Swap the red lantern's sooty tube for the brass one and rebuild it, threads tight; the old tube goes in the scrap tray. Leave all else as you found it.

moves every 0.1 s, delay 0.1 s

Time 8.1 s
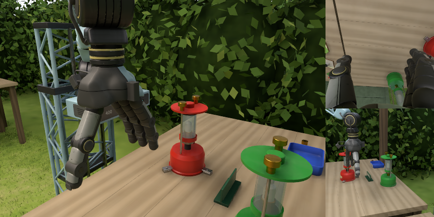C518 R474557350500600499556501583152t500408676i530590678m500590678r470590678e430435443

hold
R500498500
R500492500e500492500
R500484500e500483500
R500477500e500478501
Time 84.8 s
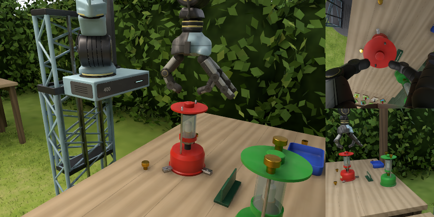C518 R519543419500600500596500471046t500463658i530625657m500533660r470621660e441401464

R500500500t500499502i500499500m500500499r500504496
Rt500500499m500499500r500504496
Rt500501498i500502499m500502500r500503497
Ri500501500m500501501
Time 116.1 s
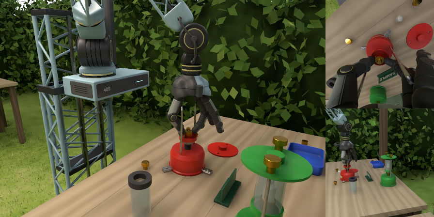C518 R520573419500600500594500533024t500475676i530605672m500522677r470599675e443419431

R500500501500547500500t500498500i500501500m500503500
R500500501500550500500
R500500500500550500500m500501500e514492518
R500500500500550500500i500499501
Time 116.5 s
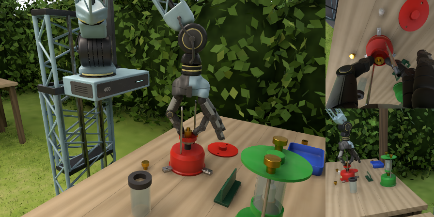C518 R520573420500600500598500482028t500473676i530607671m500524678r470600674e449414439

R500500500500550500500i500507496m500501500r500509494
R500499500499550501500i500514489r500518487e515493517
R500499500499550501500t500503500i500516487m500497500r500522484
R500500500500550500500t500504500
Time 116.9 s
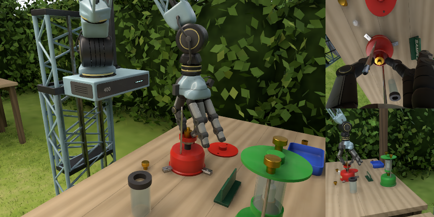C518 R520572419500600500550500413030t500473676i530612667m500526678r470609669e455411447

R500500501500537500500t500504500m500496500
Rt500499500m500496500
R500500499500489500500t500501500m500499500
R500500500500466500500t500512496i500501499m500482493r500497502
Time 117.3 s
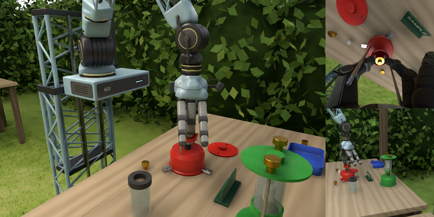C518 R520572420500600500500500400025t500475676i530621660m500523678r470624658e460410452

R499500500500453500500t500523491i500497502m500468485r500494505e485505484
R500500500500450500500t500529487i500494505m500460478r500492506
R500500499500450499500t500527487i500493505r500492506
R500500499501450499500t500528487i500495504m500460478r500492506
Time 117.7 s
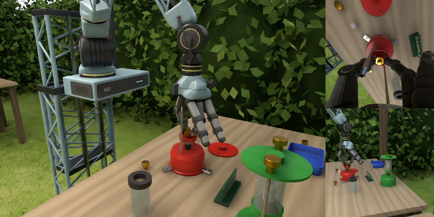C518 R520573420500600500550500414020t500477675i530617664m500520677r470620661e455412446

R500499499501450500500i500496503r500492505e482508479
R500499499500450500500t500526488m500462480r500493505
R500499499500450499500t500513495m500480492r500499501
R501499499500450499500t500499500i500501499m500499500r500505497e482512478
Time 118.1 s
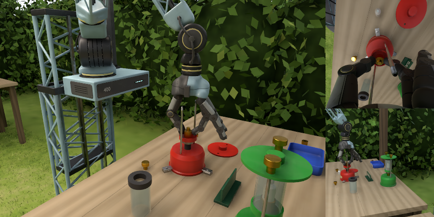C518 R520573420500600500598500482020t500477675i530609670m500520677r470609669e448415438

R501500499500463500500m500501500
R500500498500484500500
R501500500500510500500t500500499
R500500500500534500500t500500499m500501500
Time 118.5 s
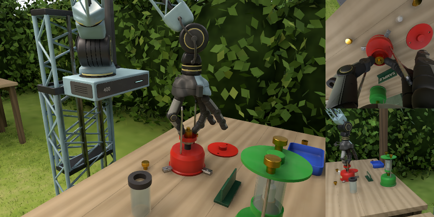C518 R520572420500600500594500534024t500474676i530606671m500522678r470613666e443418431

R500500500500547500500t500498500m500502500
R500500500500550500500t500498500e514491518
R500500500500550500500
R500500500500550500500
